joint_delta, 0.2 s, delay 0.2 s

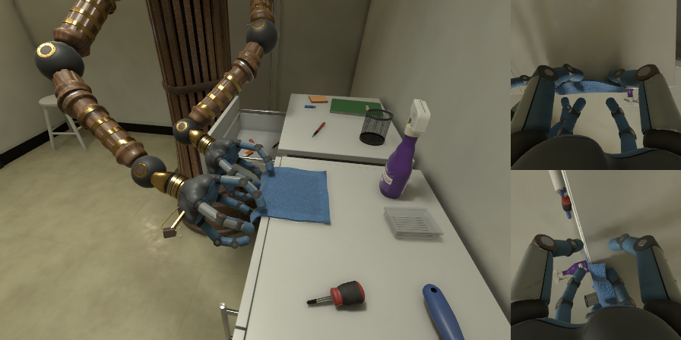R joints 63 56 -110 72 14 17 -82, 855 -297 789, 80 55 -25, -58 60 -54, 70, tips 0 -45 179, 46 0 179, 0 45 179, -45 0 179. L joints -25 60 -107 49 8 -94 67, 745 -195 790, 89 37 -28, -46 73 -51, 70, tips 0 44 179, 44 0 178, 0 -45 179, -44 0 179. Torso joints 352. Camera 1188 -503 1223, -67 45 -59, 56 83 -1

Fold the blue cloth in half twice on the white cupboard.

R512514496528500485509501t500501500i500500500m500500500r500500500 L514510503532499480491499t500500500i500500500m500500500r500500500
